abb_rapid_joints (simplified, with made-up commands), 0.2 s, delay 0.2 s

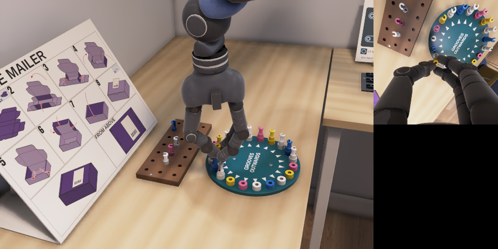R joints 137 21 -119 110 -71 39 -33, 666 -60 87, -4 -7 -100, -90 -42 7, 0, tips 0 -10 176, 15 11 178, -15 5 176. Torso joints 313. Base. Camera 477 541 538, 33 -78 -53, -93 -36 -5
MoveAbsJ [136.6,20.5,-119.1,109.5,-71.2,38.9,-32.9], v10, fine, tool0;
g_MoveTo 0.0;
Set_thumb [0.0,-10.0,175.8];
Set_index [15.2,10.7,178.2];
Set_middle [-15.2,4.5,176.0];
Set_torso [312.7];
Set_base [0.0,0.0,0.0];

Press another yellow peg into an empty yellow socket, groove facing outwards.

MoveAbsJ [136.8,20.4,-119.1,112.1,-68.5,39.8,-12.6], v80, fine, tool0;
Set_thumb [0.0,-4.4,173.4];
Set_index [15.2,3.7,175.3];
Set_middle [-15.2,3.3,175.6];
Set_base [-0.1,0.0,0.0];
